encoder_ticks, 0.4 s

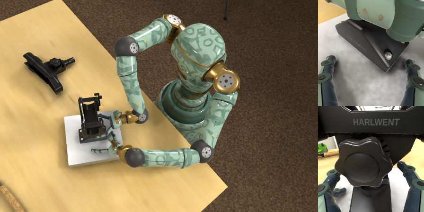R joints 124 -4 -136 95 32 -97 -134, 554 -13 100, 94 -34 0, -34 -94 -1, 69, tips 0 -41 97, 0 38 98. L joints 75 32 -58 76 -72 55 -143, 551 26 35, 20 -85 -48, -97 -24 0, 83, tips 0 50 96, 0 -49 97. Torso joints 170. Camera 790 414 1113, -41 -30 -86, -76 64 14
3455,2004,506,3134,2409,946,527,69,0,-41,97,0,38,98,2896,2417,1393,2915,1229,2678,424,83,0,50,96,0,-49,97,170

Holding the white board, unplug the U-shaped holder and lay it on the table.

3435,2025,518,3108,2378,961,501,74,0,-41,97,0,40,97,2892,2409,1391,2905,1226,2674,416,83,0,50,96,0,-49,97,170
